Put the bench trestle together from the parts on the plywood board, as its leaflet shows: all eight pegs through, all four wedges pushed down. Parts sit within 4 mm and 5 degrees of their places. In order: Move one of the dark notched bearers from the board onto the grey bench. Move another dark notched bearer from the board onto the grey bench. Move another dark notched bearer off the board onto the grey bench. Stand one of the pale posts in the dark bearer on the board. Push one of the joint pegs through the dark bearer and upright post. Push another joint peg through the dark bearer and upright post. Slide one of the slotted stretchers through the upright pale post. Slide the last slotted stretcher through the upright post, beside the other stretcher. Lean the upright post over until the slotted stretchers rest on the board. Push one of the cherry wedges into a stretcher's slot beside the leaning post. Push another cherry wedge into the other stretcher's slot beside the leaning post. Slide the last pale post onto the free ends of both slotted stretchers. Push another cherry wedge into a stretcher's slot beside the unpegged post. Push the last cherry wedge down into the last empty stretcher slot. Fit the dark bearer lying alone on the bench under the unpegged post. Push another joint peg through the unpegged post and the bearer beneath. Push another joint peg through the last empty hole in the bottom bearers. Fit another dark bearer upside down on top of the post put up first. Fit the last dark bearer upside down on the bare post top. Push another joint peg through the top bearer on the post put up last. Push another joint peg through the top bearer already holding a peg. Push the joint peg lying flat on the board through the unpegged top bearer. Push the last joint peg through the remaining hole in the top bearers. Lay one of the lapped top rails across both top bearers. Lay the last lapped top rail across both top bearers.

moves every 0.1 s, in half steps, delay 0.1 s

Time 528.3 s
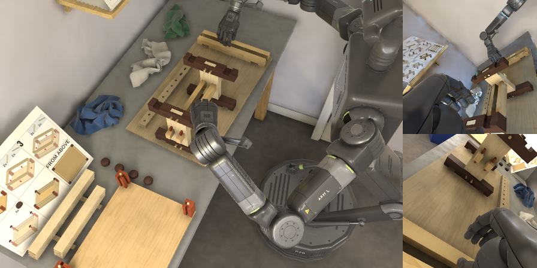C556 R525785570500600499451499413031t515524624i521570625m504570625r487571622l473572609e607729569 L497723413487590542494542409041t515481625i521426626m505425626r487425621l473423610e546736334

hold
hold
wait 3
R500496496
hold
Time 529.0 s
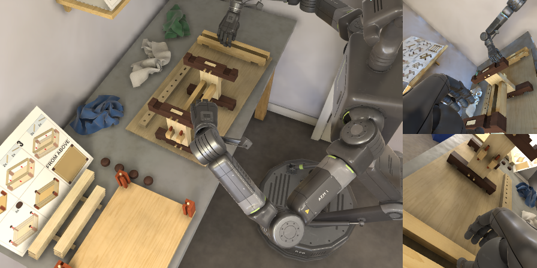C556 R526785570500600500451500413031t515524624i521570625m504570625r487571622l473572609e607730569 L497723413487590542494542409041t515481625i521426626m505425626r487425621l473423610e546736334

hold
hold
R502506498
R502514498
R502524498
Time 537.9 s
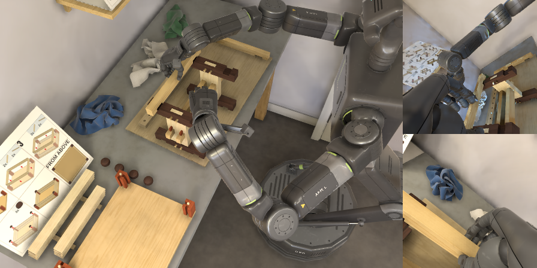C556 R468741477507600497410507543020t515529625i521564625m504564625r487563622l472561609e554703510 L497708412487590542494542409041t515481625i521426626m505425626r487425621l473423610e541728337

R502498502502500504500
R504498502505500508500
R506498502507500512500
R508500499507500514500e505498520
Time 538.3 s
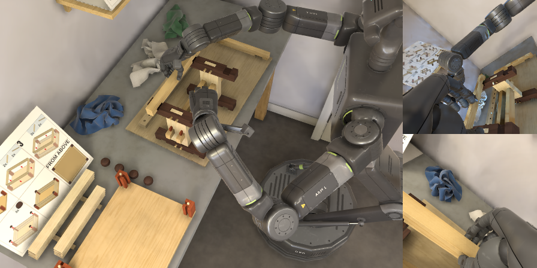C556 R468741477504600499410504543020t515529625i521564625m504564625r487563622l472561609e554703511 L497708412487590542494542409041t515481625i521426626m505425626r487425621l473423610e541728337

R508502501505500510500e503494514
R506506502
R504504504
R504504504
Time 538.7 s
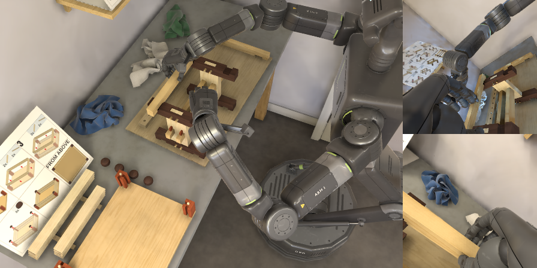C556 R468743477498600502410498543020t515529625i521564625m504564625r487563622l472561609e555702514 L497708412487590542494542409041t515481625i521426626m505425626r487425621l473423610e541728337

R507502508
R507500510
R507498510
R507498508
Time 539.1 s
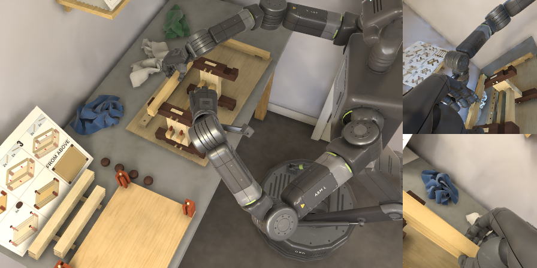C556 R469743478498600502410498543020t515529625i521564625m504564625r487563622l472561609e555703515 L497708412487590542494542409041t515481625i521426626m505425626r487425621l473423610e541728337

hold
R504500502
R502502500
R502502498
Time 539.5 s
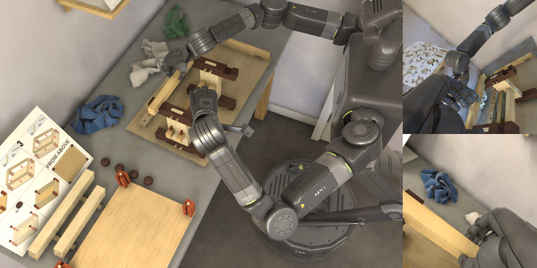C556 R469743479498600502410498543020t515529625i521564625m504564625r487563622l472561609e555703516 L497708412487590542494542409041t515481625i521426626m505425626r487425621l473423610e541728337

R502504498
R502506500
R502508502
R504510502
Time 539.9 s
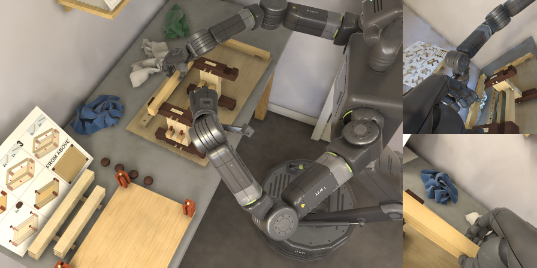C556 R469744478498600502410498543020t515529624i521564625m504564625r487563622l472561609e555703515 L497708412487590542494542409041t515481625i521426626m505425626r487425621l473423610e541728337

R502496502
hold
hold
hold
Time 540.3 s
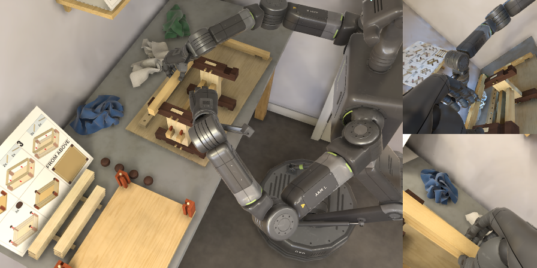C556 R469744478499600502410498543020t515529624i521564625m504564625r487563622l472561609e555703515 L497708412487590542494542409041t515481625i521426626m505425626r487425621l473423610e541728337

hold
R504498502
hold
hold
R504500502
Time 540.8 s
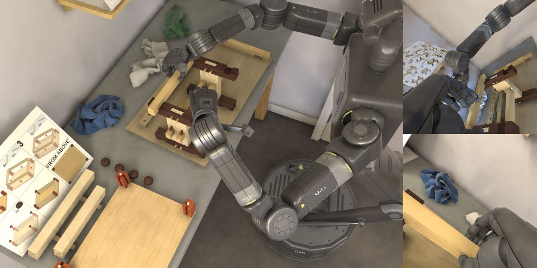C556 R469743478499600502410498543020t515529624i521564625m504564625r487563622l472561609e555703515 L497708412487590542494542409041t515481625i521426626m505425626r487425621l473423610e541728337

hold
R506502502
hold
hold
R504498502
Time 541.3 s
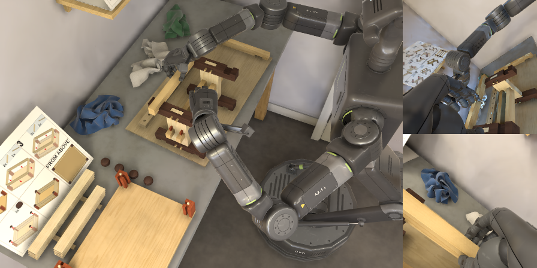C556 R469744479499600502410498543020t515529624i521564625m504564625r487563622l472561609e555704516 L497708412487590542494542409041t515481625i521426626m505425626r487425621l473423610e541728337

R504496502500502500500
R504498502
hold
hold
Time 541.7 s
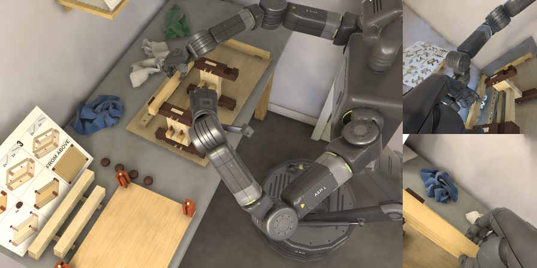C556 R469744479499600502410498544020t515529624i521564625m504564625r487563622l472561609e555704516 L497708412487590542494542409041t515481625i521426626m505425626r487425621l473423610e541728337

R502498500
R502500500
R500500500t500520494r501495498
R502502502500498498500
R502506502498500498500
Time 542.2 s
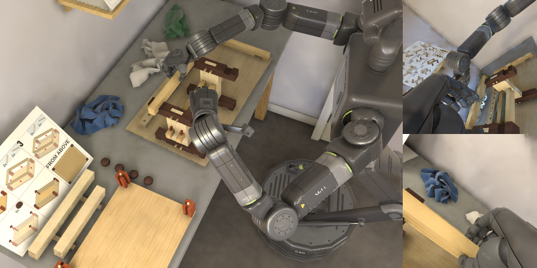C556 R469745478499600502410498544020t515529624i521564625m504564625r487563622l472561609e555704515 L497708412487590542494542409041t515481625i521426626m505425626r487425621l473423610e541728337

R502508502498500496500
R502510502
R502498502500500500500
hold
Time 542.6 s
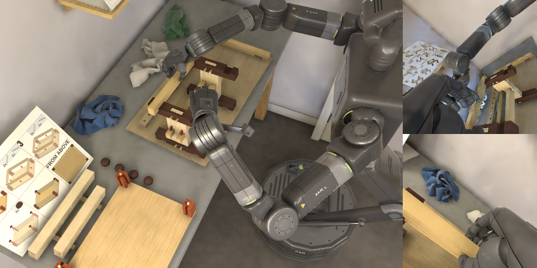C556 R469745479500600501410500544020t515529624i521564625m504564625r488563622l472561609e555704515 L497708412487590542494542409041t515481625i521426626m505425626r487425621l473423610e541728337

R502498500
hold
hold
R504498502
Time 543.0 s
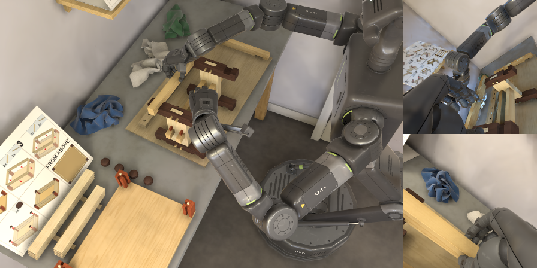C556 R469745478500600501410500544020t515529624i521564625m504564625r488563622l472561609e555704515 L497708412487590542494542409041t515481625i521426626m505425626r487425621l473423610e541728337

hold
hold
hold
R502500502
R502502502502500498500
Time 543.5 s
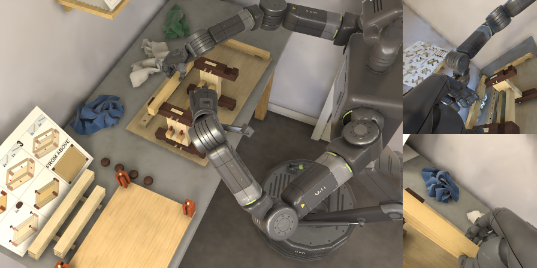C556 R469745478500600501410500544020t515529624i521564625m504564625r488563622l472561609e555704515 L497708412487590542494542409041t515481625i521426626m505425626r487425621l473423610e541728337

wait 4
Rt501520494r501496498
hold
R502502500
R502502500502500500500
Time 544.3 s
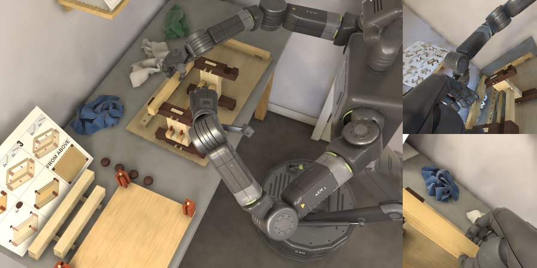C556 R469745479501600501410500544020t515529624i521564625m504564625r488563621l472561609e555704514 L497708412487590542494542409041t515481625i521426626m505425626r487425621l473423610e541728337

Rr500497499
R504502500
R504504500
R504506502502500498500
R504510502
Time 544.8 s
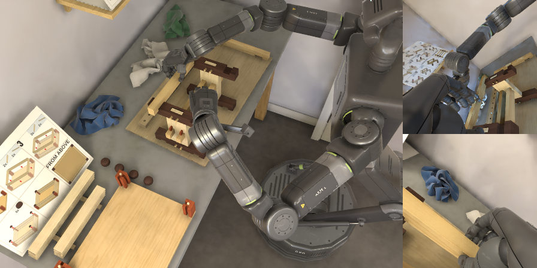C556 R469745479501600502410500544020t515529624i521564625m504564625r488564621l472561609e555704514 L497708412487590542494542409041t515481625i521426626m505425626r487425621l473423610e541728337

R502510500504500498500
R502512500
R502496502500500500500
R504496502
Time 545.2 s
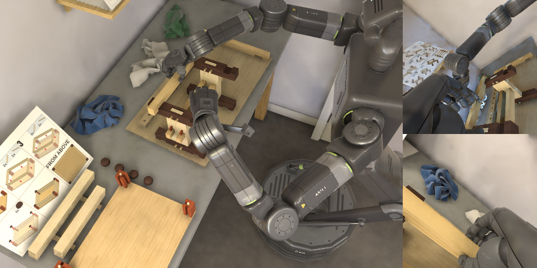C556 R469745479502600504410500544020t515529624i521564625m504564625r488564621l472561609e555704513 L497708412487590542494542409041t515481625i521426626m505425626r487425621l473423610e541728337

hold
hold
hold
hold
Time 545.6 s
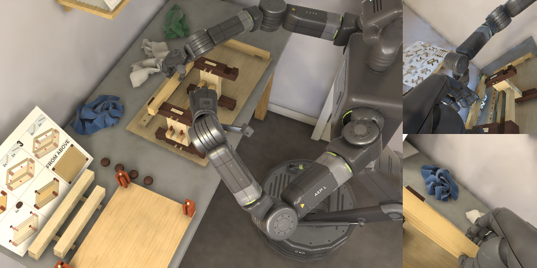C556 R469745478502600503410500544020t515529625i521564625m504564625r488563621l472561609e555704513 L497708412487590542494542409041t515481625i521426626m505425626r487425621l473423610e541728337

hold
R502500500
hold
hold
R504502500t502521494
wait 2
R504502502502500498500
hold
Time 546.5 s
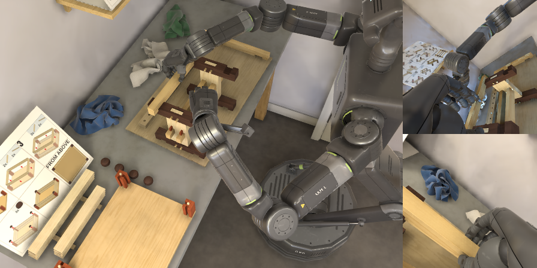C556 R469745478502600504410500544020t515529625i521564625m504564625r488564621l472561609e555704513 L497708412487590542494542409041t515481625i521426626m505425626r487425621l473423610e541728337

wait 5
R504504500
R504504500502500500500
R504506500
R504508500504500498500
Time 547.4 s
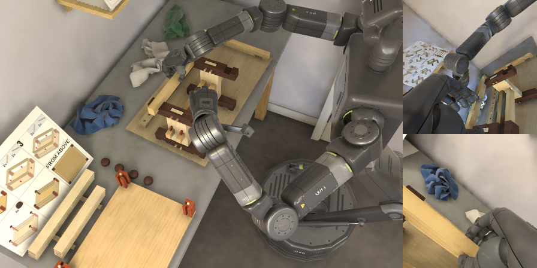C556 R469745478502600504410500544020t515530625i521564625m504564625r488564621l472561609e555704513 L497708412487590542494542409041t515481625i521426626m505425626r487425621l473423610e541728337

R502512500
hold
R502498502500500500500
R502496500
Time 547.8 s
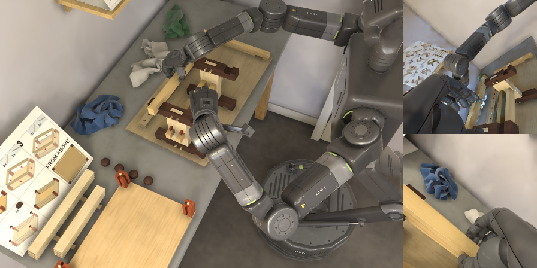C556 R469745478503600506410500544020t515530625i521564625m504564625r488564621l472561609e554704512 L497708412487590542494542409041t515481625i521426626m505425626r487425621l473423610e541728337

R502498500
hold
R504498502
hold
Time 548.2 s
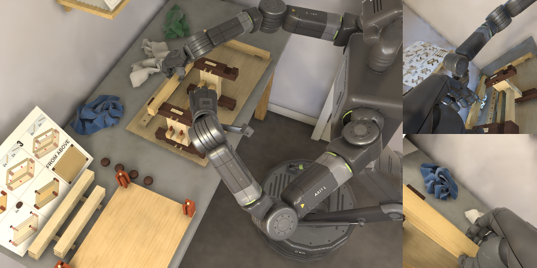C556 R469745478503600506410500544020t515529625i521564625m504564625r488564621l472561609e554704512 L497708412487590542494542409041t515481625i521426626m505425626r487425621l473423610e541728337

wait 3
R504500500
hold
hold
R502502500
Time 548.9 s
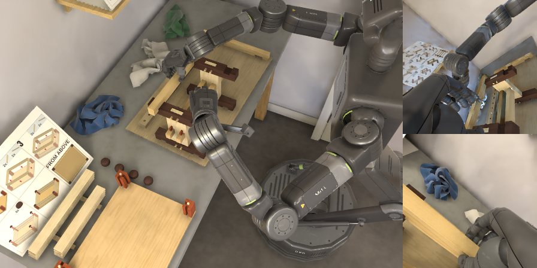C556 R469745478503600506410500544020t515529625i521564625m504564625r488564621l472561609e554704512 L497708412487590542494542409041t515481625i521426626m505425626r487425621l473423610e541728337

hold
hold
R504502502502498498500
hold
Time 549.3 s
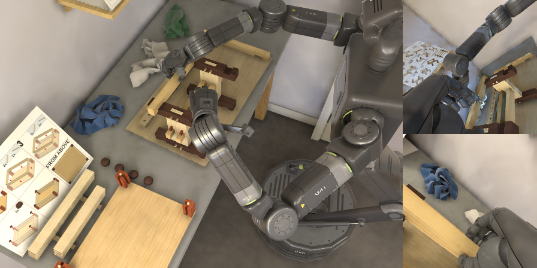C556 R469745478503600506410500544020t515530625i521564625m504564625r488564621l472561609e554704511 L497708412487590542494542409041t515481625i521426626m505425626r487425621l473423610e541728337

hold
R504502500
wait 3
R504504500502500500500
R504506500
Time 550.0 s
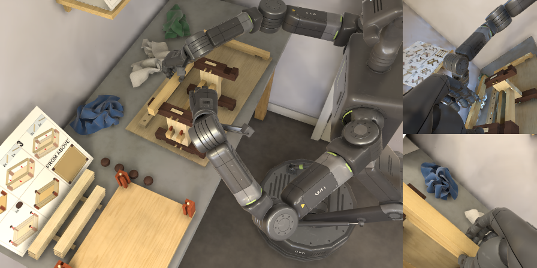C556 R469745478504600507410500543020t515530625i521564625m504564625r488564621l472561609e554704511 L497708412487590542494542409041t515481625i521426626m505425626r487425621l473423610e541728337

R504508500504500500500
R504510502504500500500
R504512502504500500500
hold
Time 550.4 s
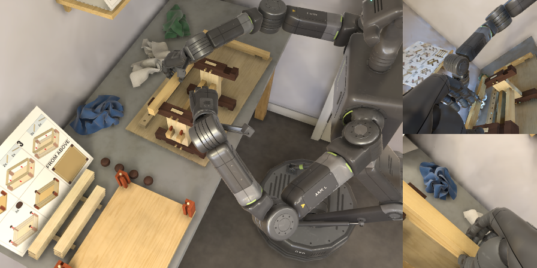C556 R469745478503600509410499543020t515530625i521564625m504564625r488564621l472561609e554704511 L497708412487590542494542409041t515481625i521426626m505425626r487425621l473423610e541728337

R502498502500500500500
R502496500
R502498500
hold
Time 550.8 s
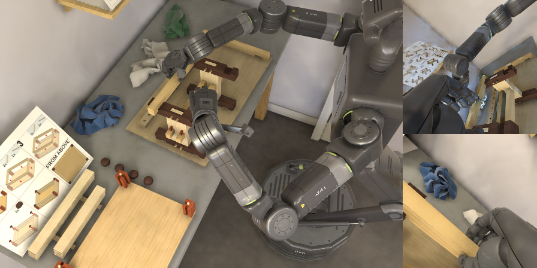C556 R469745478503600509410499543020t515529625i521564625m504564625r488564621l472561609e554704510 L497708412487590542494542409041t515481625i521426626m505425626r487425621l473423610e541728337

hold
hold
hold
R502500502498502498500
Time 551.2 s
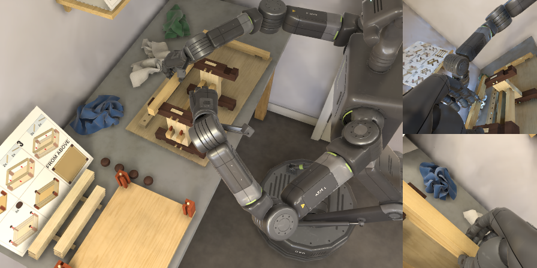C556 R469745478503600509410499543020t515529625i521564625m504564625r488564621l472561609e554704511 L497708412487590542494542409041t515481625i521426626m505425626r487425621l473423610e541728337

hold
R502500500500500500500
R504502500502500500500
hold
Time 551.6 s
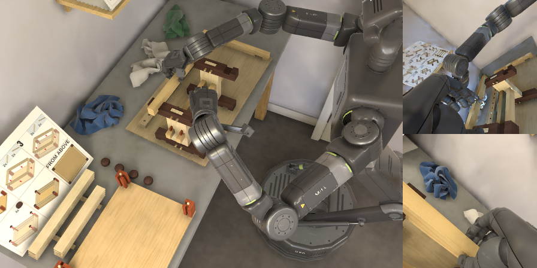C556 R469745478504600509410500544020t515530625i521564625m504564625r488564621l472561609e554704510 L497708412487590542494542409041t515481625i521426626m505425626r487425621l473423610e541728337

hold
R502502500
hold
hold
hold
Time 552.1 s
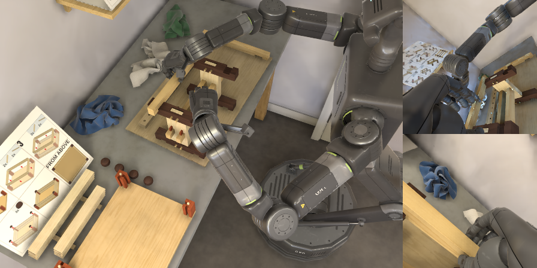C556 R469745478504600509410500544020t515529625i521564625m504564625r488564621l472561609e554704510 L497708412487590542494542409041t515481625i521426626m505425626r487425621l473423610e541728337

R502502502502500500500
R504502500
R504504500
hold
R504506502502500498500
R504508502m499495498r500498499
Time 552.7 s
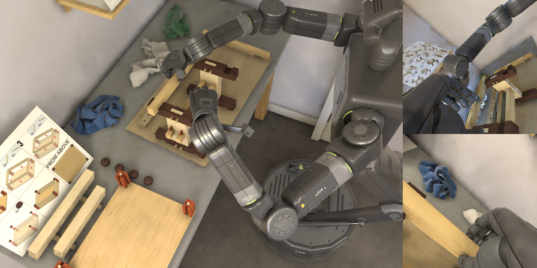C556 R469745478504599510410499544020t515530625i521564625m504564625r488564621l472561609e554704509 L497708412487590542494542409041t515481625i521426626m505425626r487425621l473423610e541728337

R504510500504500498500
R504512500
hold
R502498502498500500500
